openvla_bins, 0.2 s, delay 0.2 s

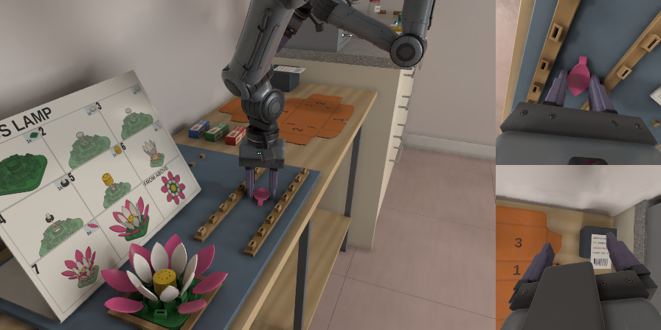R 113 -449 1532, -47 52 71, 19 -72 67, 94. L 31 60 948, 0 89 46, -100 -5 9, 38. Base. Camera 512, 0 -89 -46

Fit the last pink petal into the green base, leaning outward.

128 128 128 128 128 128 255 128 128 128 128 128 128 77 128 128 128
